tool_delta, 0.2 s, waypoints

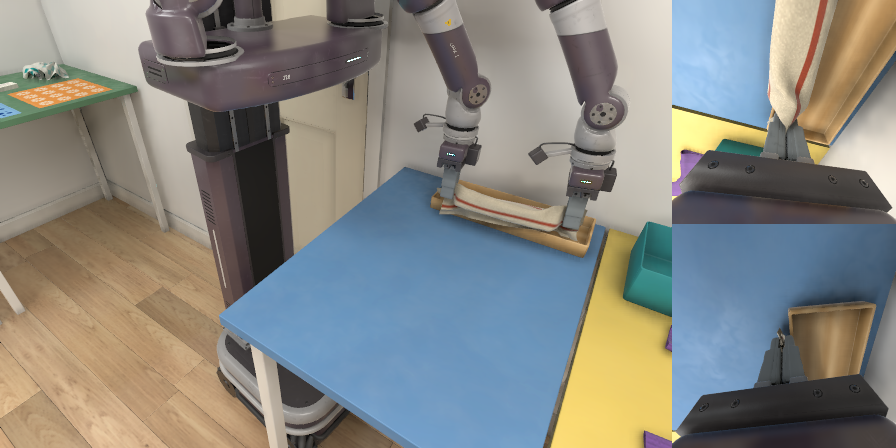R 250 454 770, -1 100 -1, 49 1 87, 6. L 468 452 654, 7 100 -4, 48 0 88, 6. Base. Camera 518, 0 58 82, 100 0 0

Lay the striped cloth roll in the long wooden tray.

R497528503496500502499 L498522504500500503498 B500500500
